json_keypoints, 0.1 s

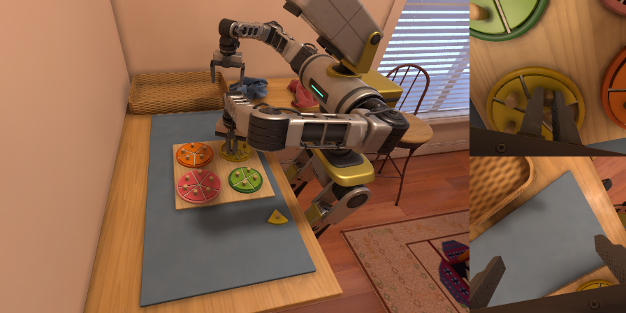R 318 -359 1026, 0 0 -100, -93 37 0, 110. L 358 -64 890, 0 0 -100, 88 -47 0, 12. Base. Camera 531 640 1497, -19 -73 -66, -97 22 4
{"right": {"points": [317.7, -359.4, 1145.6, 378.2, -383.6, 1025.7, 257.6, -335.4, 1025.4]}, "left": {"points": [358.6, -64.4, 1010.4, 372.0, -71.9, 890.4, 344.2, -56.9, 890.5]}, "base": [0.0, 0.0, 0.000]}

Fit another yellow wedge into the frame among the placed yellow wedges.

{"left": {"points": [358.6, -63.4, 1008.4, 366.9, -68.1, 888.4, 349.3, -58.7, 888.5]}, "base": [-0.2, 0.0, 0.000]}
